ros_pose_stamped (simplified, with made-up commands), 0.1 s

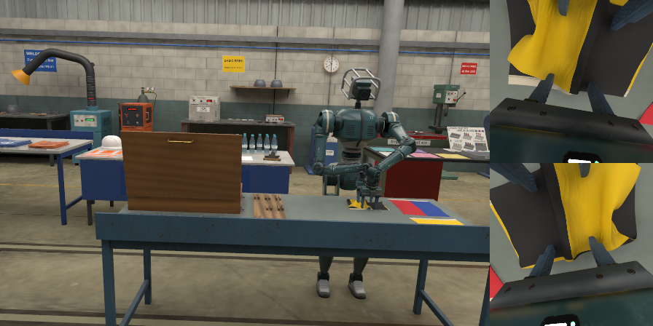R 337 3 5, 14 -1 -99, -6 -100 0, 65. L 445 -7 6, -13 0 -99, 6 100 0, 64. Base. Camera 2496 -734 663, -98 0 -20, -1 100 3
right_pose: {position: {x: 0.3370, y: 0.0031, z: 0.0051}, orientation: {x: 0.997, y: -0.029, z: 0.069, w: 0.003}}
right_gripper: {position: 0.0647}
left_pose: {position: {x: 0.4454, y: -0.0068, z: 0.0056}, orientation: {x: -0.029, y: -0.997, z: 0.000, w: 0.064}}
left_gripper: {position: 0.0640}
base: {forward: 0.0000, left: 0.0000, turn_left: 0.000}

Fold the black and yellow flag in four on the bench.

right_pose: {position: {x: 0.3372, y: 0.0030, z: 0.0021}, orientation: {x: 0.998, y: -0.029, z: 0.063, w: 0.001}}
right_gripper: {position: 0.0617}
left_pose: {position: {x: 0.4444, y: -0.0074, z: 0.0016}, orientation: {x: -0.030, y: -0.997, z: 0.000, w: 0.064}}
left_gripper: {position: 0.0624}
